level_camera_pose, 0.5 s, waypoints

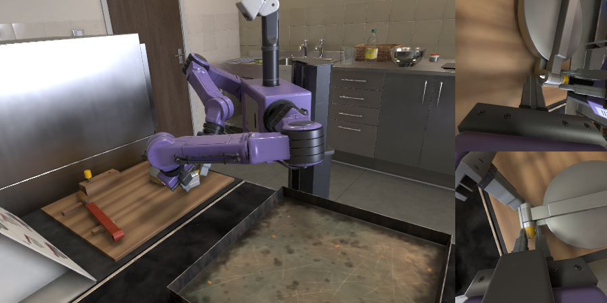R -115 439 897, -34 85 -41, -65 10 75, 18. L -159 455 830, 9 81 58, 65 -49 58, 0. Base. Camera 489, -2 39 92, 100 6 0
R471610474466585459435510575018 L460614458509581558565451558000 B500500500

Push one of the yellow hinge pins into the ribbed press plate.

R471610474466585459435510575040 L460614457511580558565450557000 B500500499
